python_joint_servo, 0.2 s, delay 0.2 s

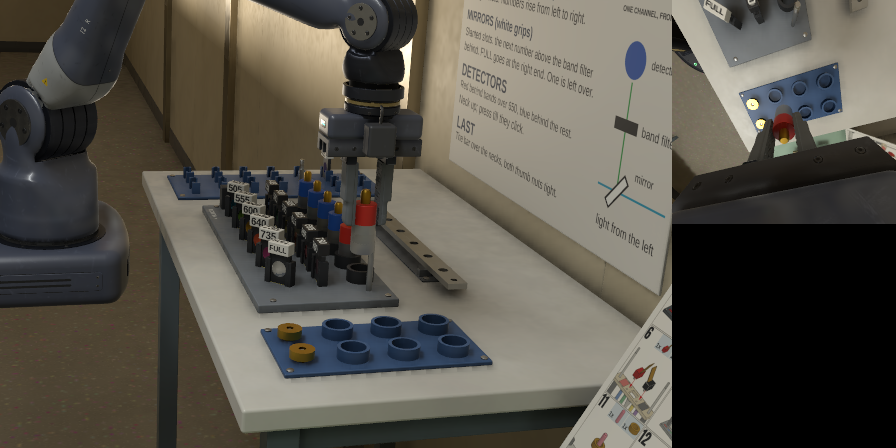R joints 49 40 63 -1 77 41, 410 -404 160, 0 -1 -100, 100 0 0, 27. Torso joints 484. Base. Camera 37 -1519 505, 28 91 -29, 96 -27 6
arm.servo_j([0.853, 0.698, 1.094, -0.009, 1.342, 0.715])
arm.gripper.move(0.027)
torso.move(0.484)
base.move(0.000, 0.000, 0.000)

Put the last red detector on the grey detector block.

arm.servo_j([0.676, 0.587, 1.275, -0.007, 1.277, 0.892])
arm.gripper.move(0.000)
